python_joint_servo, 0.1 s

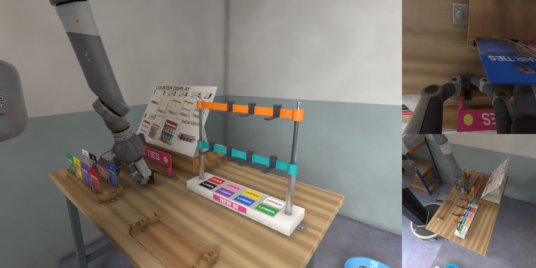R joints -21 60 -12 109 -19 -4 -26, 607 61 25, 29 -8 -95, 44 89 6, 5, tips 0 -17 175, 30 112 168, 0 12 178, -30 117 164. Torso joints 869. Base. Camera -41 -343 375, 93 26 -25, 26 -96 -1
arm.servo_j([-0.363, 1.044, -0.209, 1.903, -0.329, -0.077, -0.448])
arm.gripper.move(0.005)
arm.move_thumb(0.000, -0.017, 0.175)
arm.move_index(0.030, 0.112, 0.168)
arm.move_middle(0.000, 0.012, 0.178)
arm.move_ring(-0.030, 0.117, 0.164)
torso.move(0.869)
base.move(0.000, 0.000, 0.000)

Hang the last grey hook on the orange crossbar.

arm.servo_j([-0.357, 1.002, -0.204, 1.924, -0.343, -0.055, -0.457])
arm.gripper.move(0.000)
arm.move_thumb(0.000, -0.011, 0.173)
arm.move_index(0.030, 0.109, 0.169)
arm.move_middle(0.000, 0.002, 0.174)
arm.move_ring(-0.030, 0.109, 0.169)
